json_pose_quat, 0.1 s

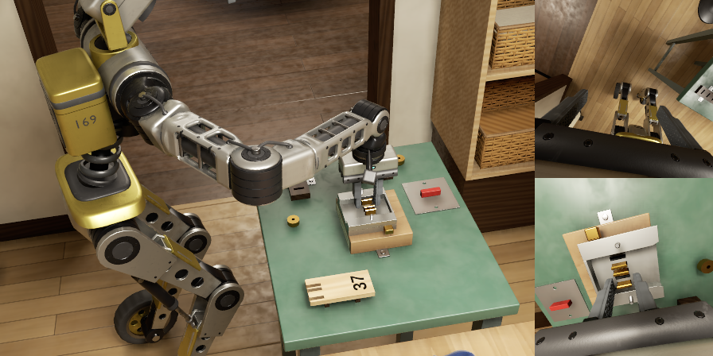R 409 -421 885, 0 0 -100, -96 30 0, 30. L 360 183 1136, 0 0 -100, 0 -100 0, 110. Camera -181 -1343 1873, 29 71 -64, 90 -43 -7
{"right": {"position": [0.409, -0.421, 0.885], "rotation": [0.001, 0.594, -0.805, 0.001], "gripper": 0.030}, "left": {"position": [0.360, 0.183, 1.136], "rotation": [0.000, 1.000, 0.000, 0.001], "gripper": 0.110}}

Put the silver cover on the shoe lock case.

{"right": {"position": [0.409, -0.421, 0.894], "rotation": [0.001, 0.590, -0.807, 0.001], "gripper": 0.036}, "left": {"rotation": [0.000, 1.000, 0.001, 0.001]}}
